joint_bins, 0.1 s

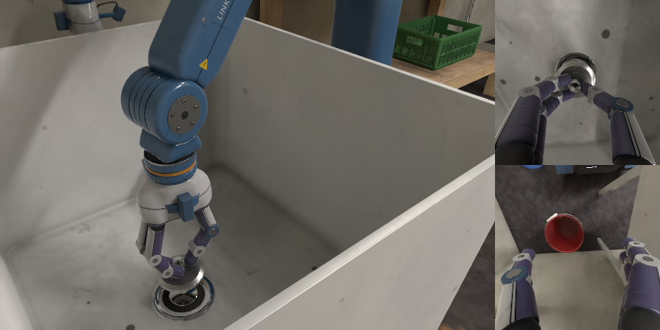R joints 126 -15 95 16 -30 -91, 550 -145 174, 1 -1 -100, 1 100 -1, 126, tips 0 -75 146, 12 74 147, -12 74 147. L joints 101 9 63 -2 -37 -14, 620 299 68, -1 0 -100, -99 13 1, 9, tips 0 12 145, 12 -17 146, -12 -11 145. Torso joints 602. Camera 818 691 502, -52 -66 -54, -79 62 1

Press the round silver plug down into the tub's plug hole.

128 128 128 128 128 128 255 128 128 128 128 128 128 128 128 128 128 128 128 128 128 128 0 128 128 128 128 128 128 128 128 128 128
